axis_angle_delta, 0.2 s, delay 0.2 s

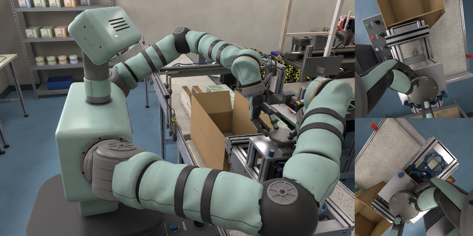R 517 -149 405, 12 88 -46, -6 -45 -89, 7, tips 13 38 101, 17 59 107, 3 58 107. L 509 -88 404, 45 -76 -46, 23 -40 89, 6, tips 13 -38 101, 17 -57 107, 0 -56 108. Base. Camera 67 -666 780, 22 86 -46, 97 -24 0

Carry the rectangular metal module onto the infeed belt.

right position: -0.5 -0.2 -7.3; rotation: -0.95 -0.21 -0.21 0.4; gripper: 0.0; thumb: 0.4 2.3 -1.5; index: 0.0 -3.2 -1.3; middle: 0.1 -1.9 -0.7
left position: -0.5 0.1 -7.3; rotation: 0.85 0.34 0.40 0.2; gripper: 0.0; thumb: 0.4 -2.2 -1.4; index: 0.0 3.1 -1.4; middle: 0.4 2.3 -1.0
base: 0.0 0.0 0.0
